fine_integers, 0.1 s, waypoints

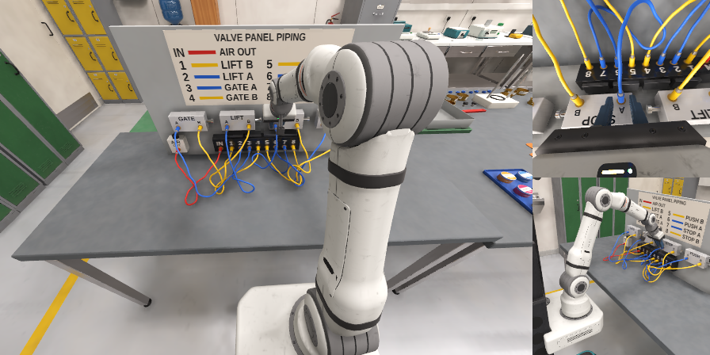R 680 65 198, 58 1 -82, -2 100 0, 29. Base. Head -3 46. Camera 5 145 597, 69 -4 -72, -6 -100 0
68004,6455,19769,-282,25253,47,2854,0,0,0,-604,7999

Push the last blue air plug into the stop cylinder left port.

63092,3531,21928,-341,25291,40,2854,10,1,0,-573,7994
